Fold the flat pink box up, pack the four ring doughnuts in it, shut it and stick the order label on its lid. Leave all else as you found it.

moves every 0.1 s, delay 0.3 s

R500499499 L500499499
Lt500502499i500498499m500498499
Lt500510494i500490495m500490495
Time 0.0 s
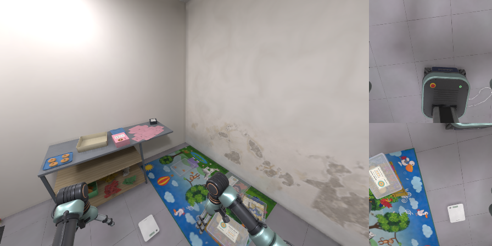C523 R534664341500600500412500452126t500425646i512574647m488574647e582633284 L400662327500600500588500548126t500575645i512426647m488426647e432621256 E472522

Lt500519488i500480489m500480489
Lt500523483i500475484m500475484
Lt500518485i500480486m500480486
Lt500511490
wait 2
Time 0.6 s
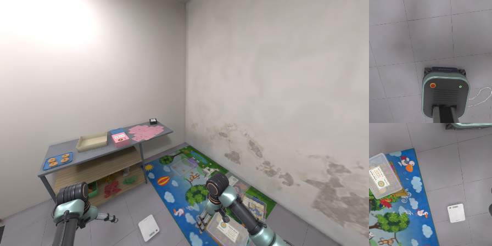C523 R534664341500600500412500452126t500425646i512574647m488574647e582633284 L400662327500600500588500548126t500595633i512406635m488406635e432621256 E472522

hold
Rt500498499i500503499m500503499
Rt500490494i500510495m500510495
Rt500481487i500520488m500520488
Rt500477483i500524484m500524484
Rt500481485i500520486m500520486
hold
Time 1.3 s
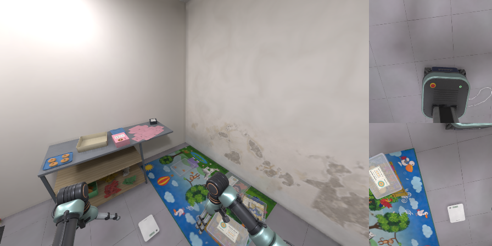C523 R534664341500600500412500452126t500420643i512579644m488579644e582633284 L400662327500600500588500548126t500602626i512398629m488398629e432621256 E472522

hold
hold
Ri500501499m500501499
E509510
E531535
E559568
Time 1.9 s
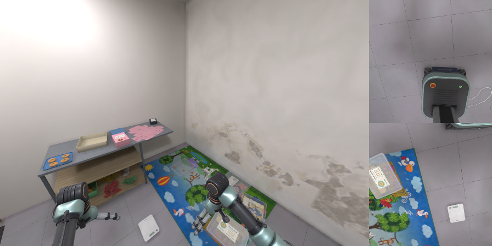C523 R534664341500600500412500452126t500398626i512602629m488602629e582633284 L400662327500600500588500548126t500602626i512398629m488398629e432621256 E472522

E583596
E593608
E584597
E558567
hold
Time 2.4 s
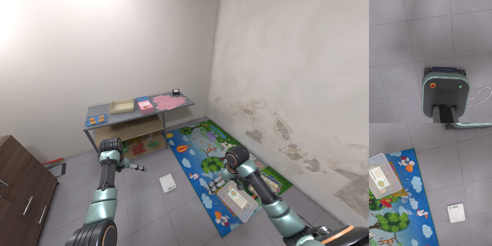C538 R560658332500600500403500474126t500398626i512601629m488601629e593626265 L427656349500600500597500526126t500602626i512398629m488398629e441614273 E485538

hold
hold
hold
hold
hold
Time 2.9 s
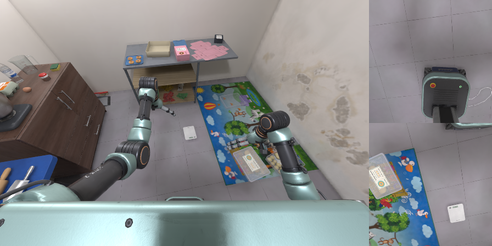C555 R584652317500600500400500499126t500398626i512601629m488601629e600620244 L459650367500600500600500501126t500602626i512398629m488398629e454608290 E500555

R496505505499517502500t500503502i500497502m500497502 L499509487500498497500t500497502i500503502m500503502
R493511510499534504500t500511510i500488508m500488508 L498518476500496495500t500489509i500512507m500512507
R490513513498542504500t500512510i500487508m500487508 L497523469500494493500t500488510i500513508m500513508
R489513513497544504500t500512510i500488508m500488508 L498521469501493493500t500489510i500512508m500512508
R487513514496543504500t500515510i500491506m500491506 L498519468503493493500t500489508i500511507m500511507
R487514513495543504500t500513509i500487509m500487509 L499517467504493493500t500488508i500513508m500513508
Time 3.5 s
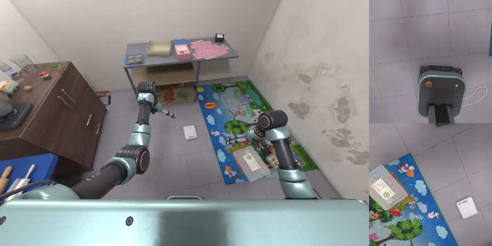C555 R582655320496600499404497529126t500403631i512595633m488595633e597622246 L459655361504600500600496504126t500597630i512404633m488404633e453612285 E500555

R486514513494543504500t500513508i500487508m500487508 L499516464504492493500t500486508i500513508m500513508
R485513512494542503500t500511504i500486506m500486506 L500514464504492493500t500489506i500511506m500511506
R483513512493542503500t500510502i500485503m500485503 L500512464504493494500t500491503i500511503m500511503
R481513511492543503500i500488501m500488501 L500510464504493494500t500493501i500511501m500511501
R480513512491543503500i500488500m500488500 L500510463503493494500t500495500i500513500m500513500
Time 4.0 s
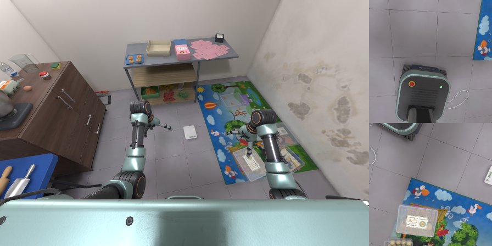C555 R576662327487599496452498588126t500422644i512578645m488578645e588624252 L459664345516598507597483517126t500579643i512422644m488422644e450625266 E500555

R480512511490542502500t500502500i500489500m500489500 L500510463502494494500t500496500i500512500m500512500
R478512511489542502500t500506500i500489500m500489500 L501510463501495495500t500494500i500512500m500512500
R476512510488542502500t500510500i500489500m500489500 L501509464500496495500t500490500i500513500m500513500
R474512510487542501500t500511500i500489500m500489500 L502510464499496496500t500490500i500513500m500513500
R473511509486541501500t500510500i500489500m500489500 L502511464498497496500t500491500i500513500m500513500
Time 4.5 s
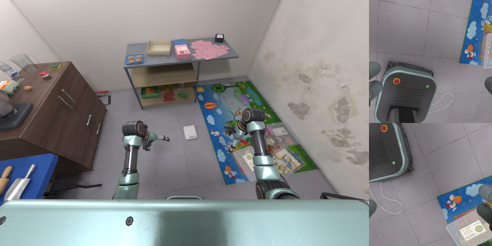C555 R566670334479597493525513596110t500431646i512558647m488558647e579626259 L460670327525596515592471527112t500569645i512440646m488440646e447631242 E500555

R472509509486541500500t500509500i500489500m500489500 L503511464497497496500t500491500i500512500m500512500
R473508507486538500500t500509500i500488500m500488500 L502511467496498497500t500491500i500512500m500512500
R481505504490525500500t500509500i500488500m500488500 L501507478t500490500i500512500m500512500
Rt500510500i500488500m500488500 Lt500490500i500512500m500512500
Rt500510500i500495500m500495500 Lt500490500i500505500m500505500
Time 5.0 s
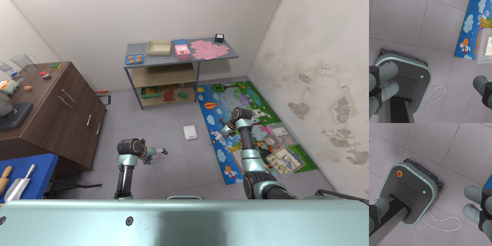C555 R552676339470595488581532549079t500446646i512542647m488542647e569625266 L462675309531594514588466534079t500555646i512459646m488459646e446630223 E500555

Rt500509500i500495500m500495500 Lt500490500i500505500m500505500
Rt500511500i500497500m500497500 Lt500489500
Rt500512500 Lt500488500
Rt500504499i500495499m500495499 Lt500497500i500504500m500504500
R500498498t500513496i500488497m500488497 L499499498t500487497i500511498m500511498
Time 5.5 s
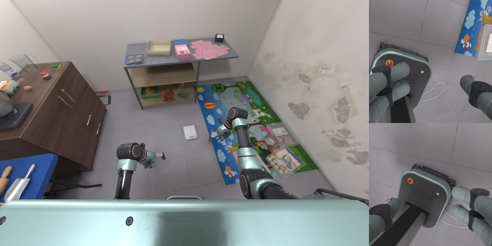C555 R549677340468594487587535535054t500460646i512531647m488531647e566625268 L462677305532594513587466535053t500540646i512470647m488470647e445630218 E500555

Rt500505499i500497499m500497499 Lt500497500i500501500m500501500
Rt500513497i500493498m500493498 Lt500486497i500507498m500507498
Rt500497502i500506502m500506502 Lt500502501i500494501m500494501
hold
B501500499
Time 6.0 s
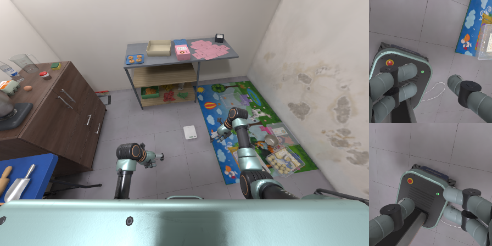C555 R549676339468594487587535535031t500474644i512522645m488522645e566625268 L462677305532594513587466535033t500527645i512477646m488477646e445629218 E500555

Ri500503500m500503500 B506499498
Li500499500m500499500 B512498495
B519496492
B527495489
B535494488
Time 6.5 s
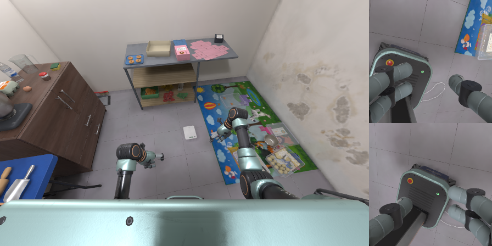C555 R549676340468594487587534535039t500471646i512527647m488527647e566625268 L462677305532594513587466534040t500529645i512472647m488472647e445630219 E500555

B542492488
L509498495 B548490484
B550489478
B551488474
B554489473
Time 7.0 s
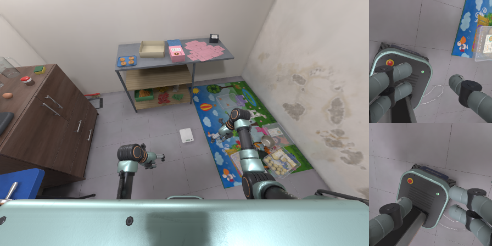C556 R554676336469594487587534535040t500471646i512528646m488528646e575625259 L466677302532594512587465535040t500529645i512472647m488472647e455629210 E500555

B559490473
B565490471
B568488470
B571486468
B573485468
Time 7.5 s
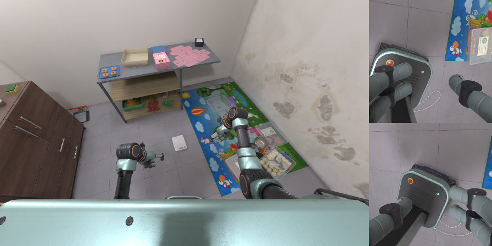C555 R549676340468594487587534535040t500471646i512528646m488528646e566625266 L462677305532594513587466535040t500529645i512472647m488472647e446630215 E500555

B574485468
B575485468
B572486469
B573486468
B573485468
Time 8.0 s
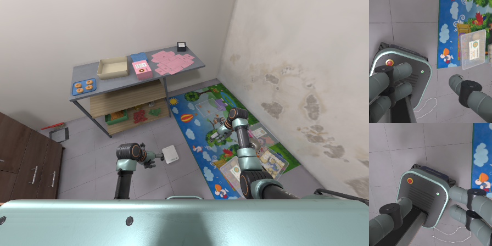C555 R549676340468594487587535535040t500471646i512528646m488528646e565625265 L461676305531594513587466535040t500529645i512472647m488472647e444630214 E500555

B570486470
B566487472
B564488472
B560488474
B555489476
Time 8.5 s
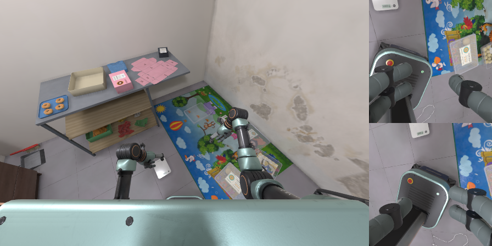C555 R549677339468594487587535535040t500471646i512528646m488528646e565625264 L461677304531594512587466535040t500529645i512472647m488472647e444629213 E500555

B553488477
B547489480
B541492482
B535494485
B528496488
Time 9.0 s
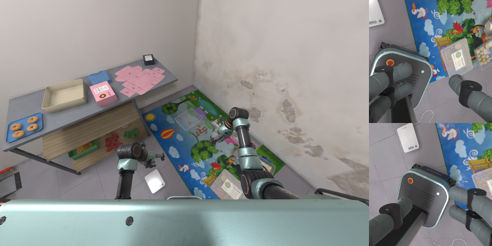C554 R552675342469594488587534535040t500471646i512528646m488528646e572625271 L465677308532594513587465534040t500529645i512472647m488472647e452630221 E500555

B521498491
B515499493
B508499496
B504499499
B506500500
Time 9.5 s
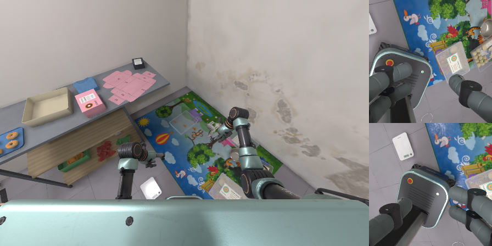C555 R551676341468594487587534535040t500471646i512528646m488528646e570625271 L464677307532594513587466534040t500529645i512472647m488472647e450630221 E500555

B514500500
B524500500
B532500500
B540500500
B547500500
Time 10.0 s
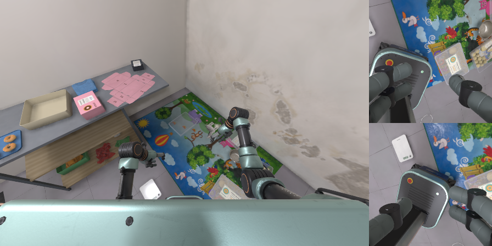C554 R551676343468594488587534535040t500471646i512528646m488528646e570625273 L464676308532594513587466534040t500529645i512472647m488472647e450630224 E500555

B553500500
B559501500
B565501500
B568501500
B570500500
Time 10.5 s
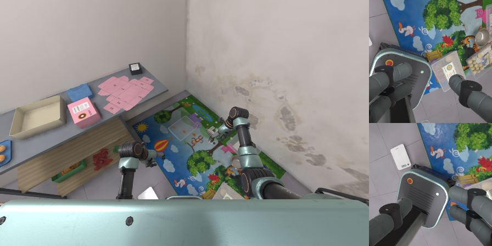C554 R551676342468594487587534535040t500471646i512528646m488528646e570624270 L464677308532594513587466534040t500529645i512472647m488472647e450630221 E500555

B573500502
B575499502
B572500500
B571499498
B568497496
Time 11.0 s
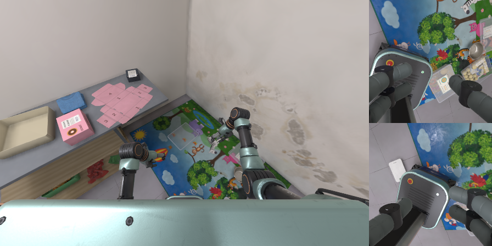C555 R555676339469594487587534535040t500471646i512528646m488528646e577625263 L467677305532594512587465535040t500529645i512472647m488472647e457630214 E500555

B566498499
B560501501
B555502501
B547502501
B539501501
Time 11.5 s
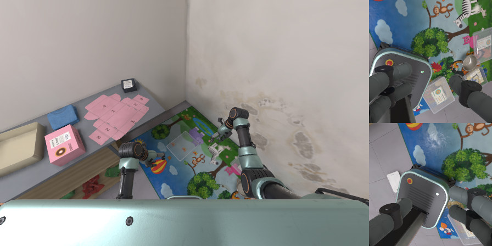C555 R551677342468594487587535535040t500471646i512528646m488528646e570625269 L464677308532594513587466535040t500529645i512472647m488472647e450631220 E500555

B532501501
B526500500
B517500500
B508500500
hold
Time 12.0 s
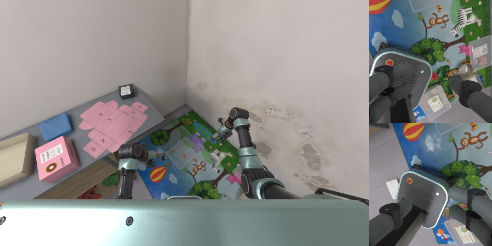C554 R551677342468594487587534535040t500471646i512528646m488528646e570625270 L464677307532594513587466534040t500529645i512472647m488472647e450631221 E500555

hold
hold
hold
hold
hold
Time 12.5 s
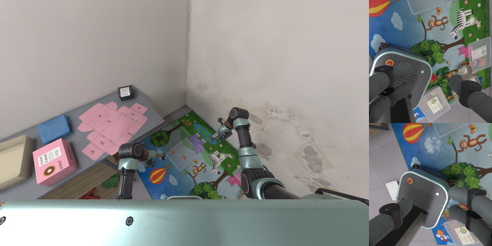C554 R552677342468594487587534535040t500471646i512528646m488528646e571625272 L464677307532594513587466534040t500529645i512472647m488472647e451631223 E500555

hold
hold
hold
hold
B501500501
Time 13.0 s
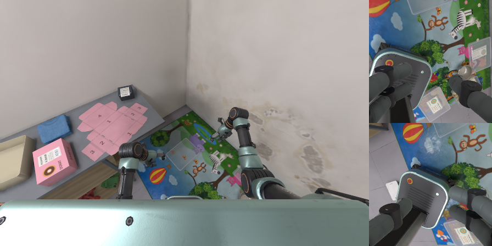C555 R552677342468594487587534535040t500471646i512528646m488528646e570625272 L464677307532594513587466534040t500529645i512472647m488472647e451631223 E500555

B503502508
B507504521
B512507535
L500502502 B518509547
B522512557
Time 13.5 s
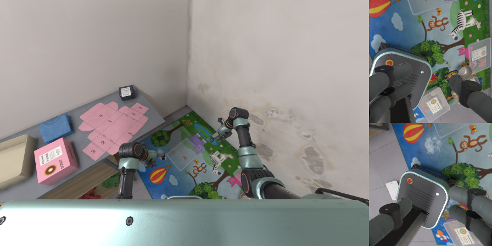C554 R551677342468594487587535535040t500471646i512528646m488528646e570625272 L464677308532594513587466534040t500529645i512472647m488472647e450631224 E500555

B524514567
B526516573
B528517578
B529517581
B528517580
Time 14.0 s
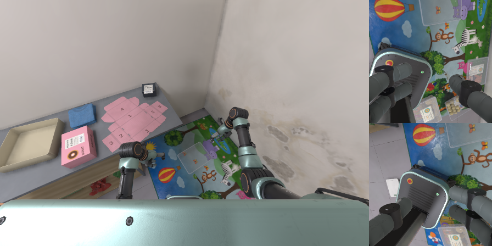C555 R551677342468594487587535535040t500471646i512528646m488528646e572625269 L464677307532594513587466535040t500529645i512472647m488472647e451631223 E500555

B527516576
B526516572
B523513564
B519511555
B516508543
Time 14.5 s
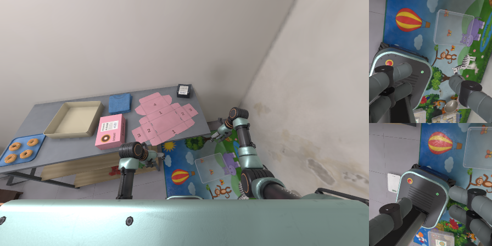C555 R551677342468594487587534535040t500471646i512528646m488528646e572625269 L464677307532594513587466534040t500529645i512472647m488472647e451631223 E500555

B512506530
B507503518
B504500507
B511498501
B526497499
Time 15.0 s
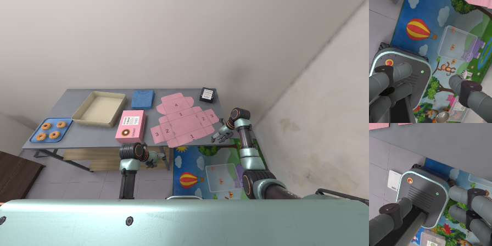C555 R555677339469594486587534535040t500471646i512528646m488528646e577625265 L468677304532594512587465535040t500529645i512472647m488472647e458630217 E500555

B541495499
B551494500
B558493500
B559493500
B554492500
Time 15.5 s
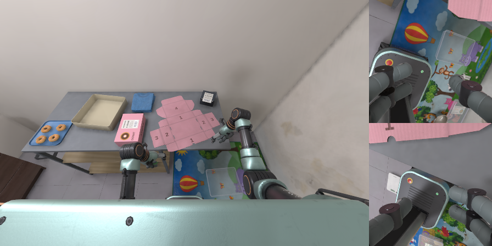C555 R555676341468594488587534535040t500471646i512528646m488528646e575625268 L467676306532594513587465534040t500529645i512472647m488472647e457630218 E500555

B544492499
B532493499
B517495499
hold
hold
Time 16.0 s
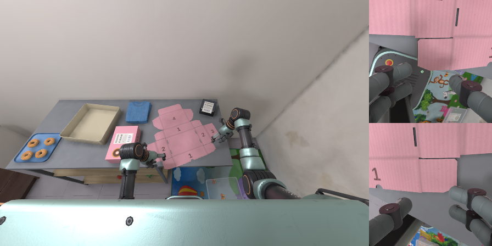C555 R553677339468594487587535535040t500471646i512528646m488528646e573625266 L466677305532594512587466535040t500529645i512472647m488472647e454630217 E500555

hold
R501501500
hold
hold
hold
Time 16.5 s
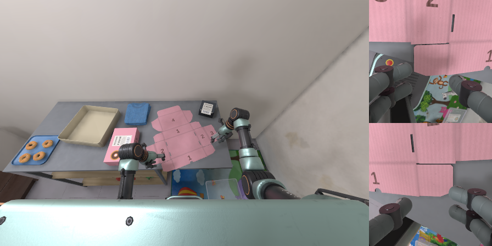C555 R552677340468594487587534535040t500471646i512528646m488528646e572626269 L465677306532594513587466534040t500529645i512472647m488472647e452630220 E500555

hold
hold
R501504500 L502504500
R501511500e494510500 L502511500e488510500
R501520500e494519500 L502519500e488519500
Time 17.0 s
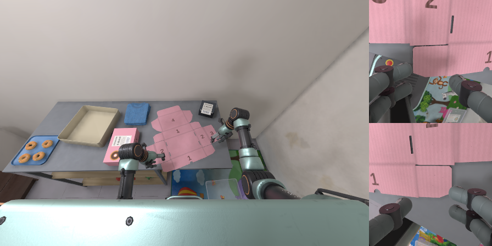C555 R552677340468594487587534535040t500471646i512528646m488528646e571626268 L465677305532594513587466535040t500529645i512472647m488472647e452630219 E500555

R501526500e494524500 L502525500e488525500
R501525501e494523500 L502525500e488523500
R501522501e494522500 L501521500e488522500
R501515500e494518500 L501514500e488518500
hold
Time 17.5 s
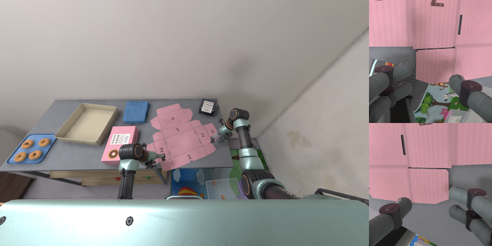C555 R552678340468594487587535535040t500471646i512528646m488528646e571624268 L465678305532594513587466535040t500529645i512472647m488472647e452629219 E500555

hold
hold
hold
hold
R501511499 L507511498500499500500
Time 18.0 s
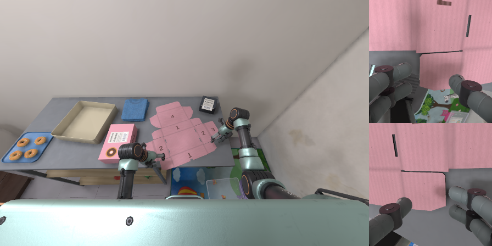C555 R552677340468594487587534535040t500471646i512528646m488528646e571626268 L465677305532594513587466535040t500529645i512472647m488472647e452630219 E500555

R500520498500499500500 L512520497
R497523497 L513522498
R495517498 L510516501
R494511498 L508510503500499500500
R494506498 L507505503
R495503498
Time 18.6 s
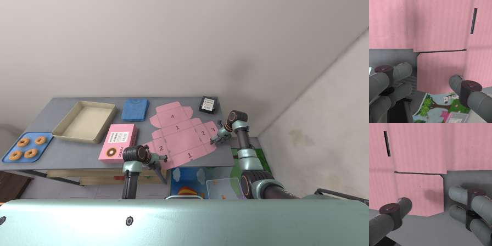C555 R551682339468594487587535536040t500471646i512528646m488528646e570626268 L468683305532594513587466535040t500529645i512472647m488472647e455630218 E500555

R496503498 L504503502
R498503499 Lm500502500
R499503499 Li500498501
Lm500503500
hold
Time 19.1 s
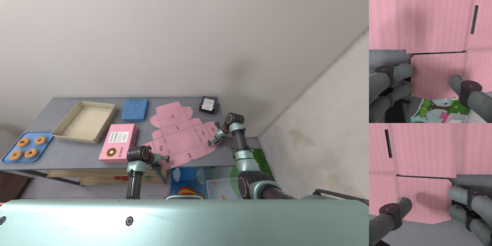C555 R548685338468594487587534536040t500471646i512528646m488528646e568626267 L470685305531594513587466536040t500529645i512473646m488470647e458629219 E500555

Ri500500501 Lm500504500
R499504499 L503502503502501496500
R497504497499501501500m500501501 L502501504503502494500i500497502
R494504490499503501500 L497502504502504495500m500505499
R492504481499506501500 L491502503500506499500m500506499
R490505476499507501500m500498500 L487502503500508502500
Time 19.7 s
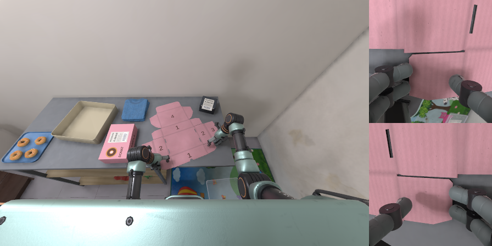C555 R548685338469594487587534536040t500471646i512528647m488528646e568627267 L470685306532594513587465536041t500529645i512472646m488470647e457629219 E500555

R489506476499508501500m500496500 L486503504500508502500m500504499
R490506476498508501500i500496500 L488503505500508502500
R492506477498508502500i500495499m500495500 L491503503500508502500i500497501
R495506477498508502500 L494503502500508501500i500496501
R497506478499508502500i500494499m500494500 L496503503500508500500m500502499
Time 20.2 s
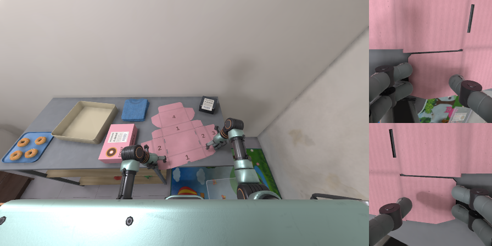C555 R545684331468594491590533528043t500471646i512531647m488531647e565630257 L465684306535593510589464527039t500529645i512473647m488473647e448631221 E500555

R499505480499507502500m500495499 L499503504500508500500
R501505480499507502500m500495500 L502503506500508499500
R503505482498508502500 L505504507500508499500
R504505483498508501500i500496500m500495500 L507504508500508499500m500503500
R506505485499508501500 L509504509500508499500i500499501
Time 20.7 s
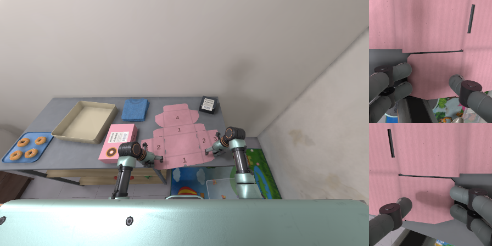C555 R543684320467594496593533516041t500471646i512529647m488529647e565632244 L461684307533594505593466515040t500529645i512471647m488472646e444632225 E500555

R506504487499507501500m500496499 L510504510500507499500
R505504491499505502500i500498500m500497499 L508504507500505499500i500500501
R504504497i500499500m500498499 L505504504i500501501m500505500
R506503500 L499504502
R509501500i500501500 L495501501i500502500m500505500
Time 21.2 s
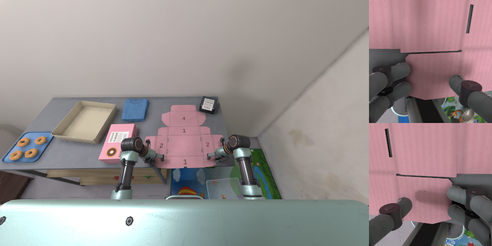C555 R546685313467594499594533503038t500471646i512526646m488526647e569632234 L462684310533594501594467503042t500529645i512470647m488471646e446632231 E500555

R510493500m500502501 L494494501
R510485503i500503500m500503501 L493486503m500499500
R519486517500500501500 L484487517500500504500m500497500
R530493533500500502500 L474494532500500509500
R536497542500500503500 L469499541500500512500
